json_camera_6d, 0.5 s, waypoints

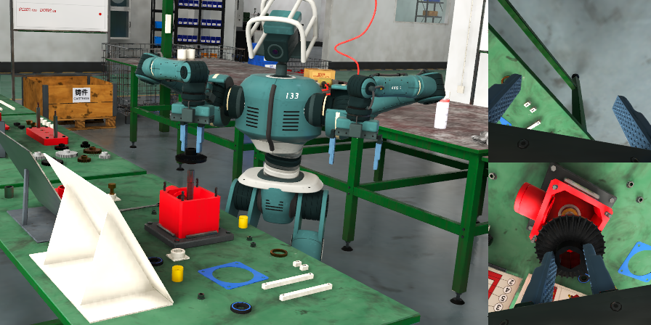R -146 -42 1873, -5 97 22, 96 12 -27, 33. L 301 -1 1851, -7 97 23, 96 12 -25, 110. Base. Camera 654, 6 -97 -23
{"right": {"position": [-0.146, -0.042, 1.873], "rotation": [0.290, -0.198, 0.936, 0.955, 0.116, -0.271], "gripper": 0.033}, "left": {"position": [0.301, -0.001, 1.851], "rotation": [0.275, -0.206, 0.939, 0.959, 0.125, -0.253], "gripper": 0.110}, "base": [0.000, 0.000, 0.000]}

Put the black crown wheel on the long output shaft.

{"right": {"position": [-0.149, 0.029, 1.891], "rotation": [0.281, -0.190, 0.941, 0.958, 0.122, -0.261], "gripper": 0.000}, "left": {"position": [0.301, -0.001, 1.851], "rotation": [0.275, -0.205, 0.939, 0.959, 0.125, -0.253], "gripper": 0.110}, "base": [0.000, 0.000, 0.000]}
